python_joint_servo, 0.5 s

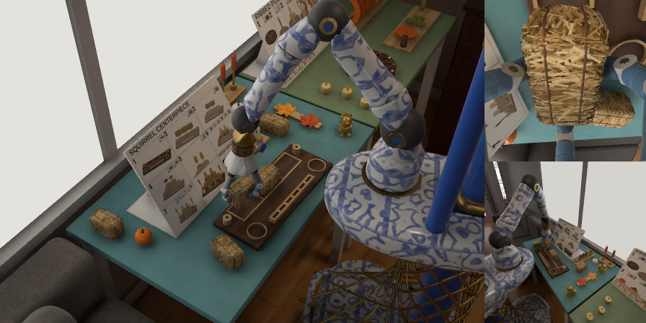R joints 13 35 26 119 -21 25 -97, 469 89 111, 6 11 -99, -56 83 6, 59, tips 0 -38 146, 33 18 146, -32 18 146. Torso joints 563. Base. Camera 163 1167 1320, 19 -69 -70, -97 -26 -1
arm.servo_j([0.223, 0.618, 0.449, 2.074, -0.359, 0.444, -1.699])
arm.gripper.move(0.059)
arm.move_thumb(0.000, -0.038, 0.146)
arm.move_index(0.033, 0.018, 0.146)
arm.move_middle(-0.032, 0.018, 0.146)
torso.move(0.563)
base.move(0.000, 0.000, 0.000)

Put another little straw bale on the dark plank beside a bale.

arm.servo_j([0.245, 0.704, 0.411, 2.104, -0.438, 0.345, -1.772])
arm.gripper.move(0.045)
arm.move_thumb(0.000, -0.030, 0.144)
arm.move_index(0.023, 0.013, 0.144)
arm.move_middle(-0.023, 0.013, 0.144)
